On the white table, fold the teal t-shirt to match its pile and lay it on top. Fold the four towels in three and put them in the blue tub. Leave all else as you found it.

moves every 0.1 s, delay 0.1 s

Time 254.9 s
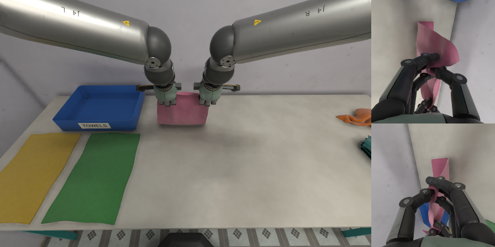C548 R525597379499582558500558418000t500498642i523495641m500513648r477499642e584505308 L487597379500582558500442582000t500502642i523503642m500485649r477500643e427504309 E500548

hold
L500499498
hold
hold
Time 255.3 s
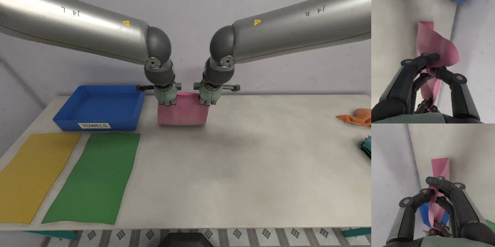C548 R525597379499582558500558418000t500498642i523495641m500513648r477499642e584505308 L487597379500582558500442582000t500502642i523503642m500485649r477500643e427504309 E500548

hold
hold
hold
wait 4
R500501497 L500500497
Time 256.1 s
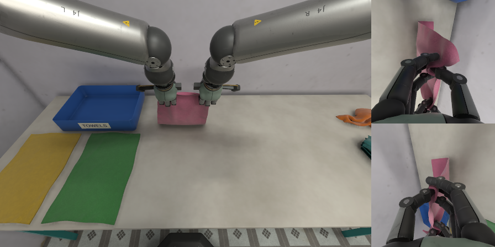C548 R525597379499582558500558418000t500498642i523495641m500513648r477499642e584505308 L487597379500582558500442582000t500502642i523503642m500485649r477500643e427504309 E500548

R500508489499500500500 L500508489499500500500
R501516480498500500500e498503502 L500517481498500500500
R501521476497500500500 L499521477497499500500
R500521476497500500500 L499521476497499500500e502506504
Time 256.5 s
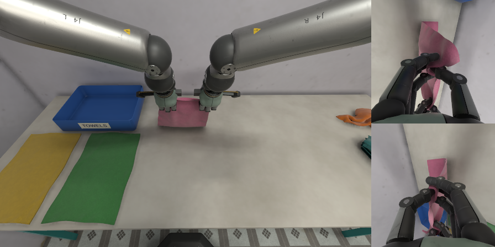C548 R525603372499583555500555417000t500498642i523495641m500513648r477499642e584505309 L487603372500583556500444583000t500502642i523503642m500485649r477500643e427506310 E500548

R501521477497500499500 L500521476497500500500e503506504
R501522476497500499500 L500522476497500500500e502508506
R500522476497500500500 L500522477497500500500e502509507
R500522477497500500500 L500522477497500500500e503510507
